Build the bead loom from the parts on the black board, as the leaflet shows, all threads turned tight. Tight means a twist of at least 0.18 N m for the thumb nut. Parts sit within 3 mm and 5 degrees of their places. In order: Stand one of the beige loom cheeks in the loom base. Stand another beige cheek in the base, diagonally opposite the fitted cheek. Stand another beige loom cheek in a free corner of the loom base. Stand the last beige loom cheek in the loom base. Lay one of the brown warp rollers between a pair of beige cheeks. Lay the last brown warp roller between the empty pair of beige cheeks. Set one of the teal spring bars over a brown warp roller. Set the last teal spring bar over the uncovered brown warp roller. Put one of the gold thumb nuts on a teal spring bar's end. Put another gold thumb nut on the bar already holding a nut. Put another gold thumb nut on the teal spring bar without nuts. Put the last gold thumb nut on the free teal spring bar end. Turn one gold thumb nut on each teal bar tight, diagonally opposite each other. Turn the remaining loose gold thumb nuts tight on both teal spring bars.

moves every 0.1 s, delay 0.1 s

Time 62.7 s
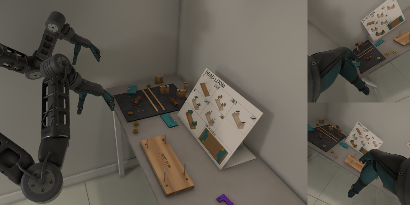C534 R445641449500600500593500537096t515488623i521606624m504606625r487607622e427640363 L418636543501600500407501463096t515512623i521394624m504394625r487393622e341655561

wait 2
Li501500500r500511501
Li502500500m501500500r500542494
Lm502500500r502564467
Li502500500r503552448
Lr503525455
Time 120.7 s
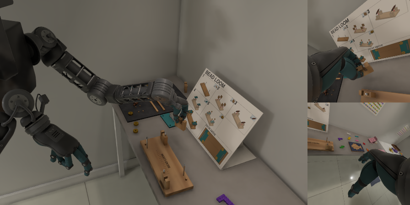C534 R440641380500600500594500466096t515488623i524605624m506606625r490540566e369640327 L529676477500600502430502429012t515466625i524440626m507439625r489457556e439659507

L502500445500511500500
L502500445500512500500
L503500444500512500500
L503501444499511500500
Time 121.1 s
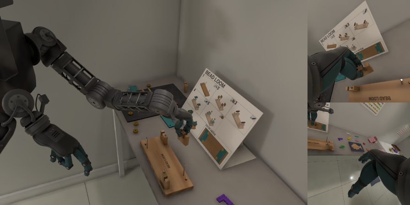C534 R440641380500600500594500466096t515488623i524605624m506606625r490540566e369640327 L530676450500600503418502443012t515466625i524440626m507439625r489457556e442654491

L502500446499511499500
L502500450500510499500
L501503465500507500500e505485483
L501505480500504500500e505490494
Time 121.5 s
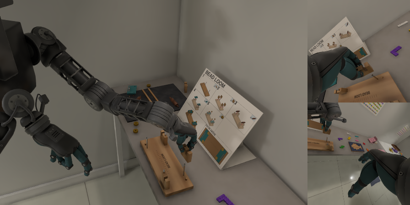C534 R440641380500600500594500466096t515488623i524605624m506606625r490540566e369640327 L531676431501600503411502454012t515466625i524440626m507439625r489457556e443648482

L501505492e504495501
L500503496499501500500e503497501
L500502497e502499502
hold
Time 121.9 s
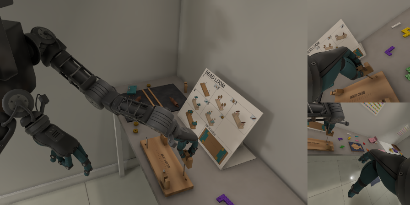C534 R440641380500600500594500466096t515488623i524605624m506606625r490540566e369640327 L531678427501600502410502456012t515466625i524440626m507439625r489457556e445645480

hold
hold
hold
L500503501498503499500
L500507502496506499500
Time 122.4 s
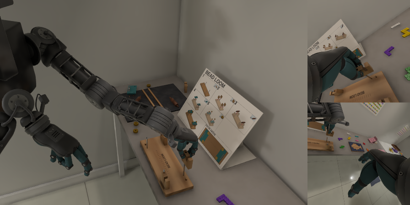C534 R440641380500600500594500466096t515488623i524605624m506606625r490540566e369640327 L531678427501600502410502456012t515466625i524440626m507439625r489457556e445645480

L500509502496505500500
L500507501
L500505499
L500505500
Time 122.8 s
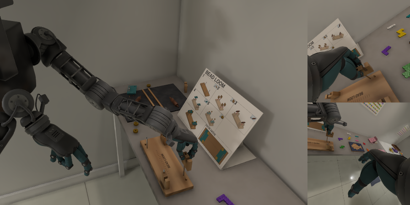C534 R440641380500600500594500466096t515488623i524605624m506606625r490540566e369640327 L532681428502600498408501462012t515466625i524440626m507439625r489457556e443649484

L500504500t501488496
L500504500
L500504500
L500504500
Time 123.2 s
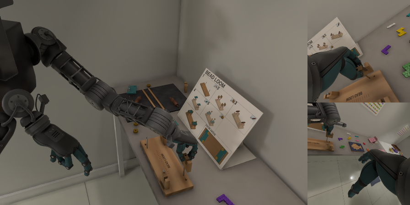C534 R440641380500600500594500466096t515488623i524605624m506606625r490540566e369640327 L532683428502600498408501462012t515466625i524440626m507439625r489457556e443649484

L500503500
hold
hold
L500500500
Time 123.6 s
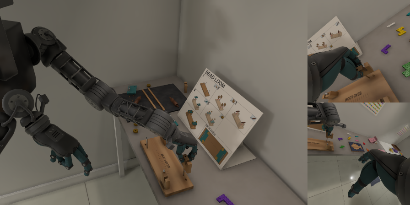C534 R440641380500600500594500466096t515488623i524605624m506606625r490540566e369640327 L532684428502600498408501462012t514466625i524440626m507439625r489457556e443649484

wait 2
L500509500
L500518500500499499500
L499525500
L499525500
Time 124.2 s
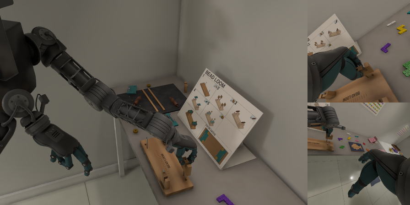C534 R440641380500600500594500466096t515488623i524605624m506606625r490540566e369640327 L532691428502600498408501461012t514466625i524440626m507439625r489457556e442650483

L500521500
L500516500500500499500
L500512500
L500509500
